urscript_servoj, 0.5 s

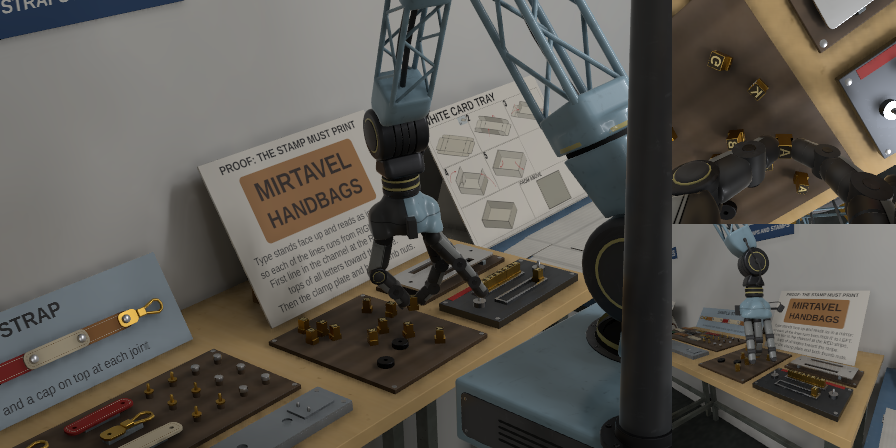R joints -7 29 -20 123 13 31 101, 575 -105 58, -3 -4 -100, -55 -83 5, 7, tips 0 -15 175, 30 108 170, 0 14 177, -30 108 170. Torso joints 508. Base. Camera -606 1072 809, 71 -61 -35, -67 -74 -6
servoj([-0.1230, 0.4994, -0.3552, 2.1529, 0.2352, 0.5473, 1.7603])
rq_move(244)
set_thumb([0.000, -0.015, 0.175])
set_index([0.030, 0.108, 0.170])
set_middle([0.000, 0.014, 0.177])
set_ring([-0.030, 0.108, 0.170])
set_torso([0.508])
set_base([0.000, 0.000, 0.0000])

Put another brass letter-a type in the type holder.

servoj([0.1082, 0.4587, -0.2150, 2.1683, 0.0919, 0.5130, 1.1761])
rq_move(255)
set_thumb([0.000, -0.006, 0.171])
set_index([0.030, 0.101, 0.174])
set_middle([0.000, -0.001, 0.170])
set_ring([-0.030, 0.099, 0.174])
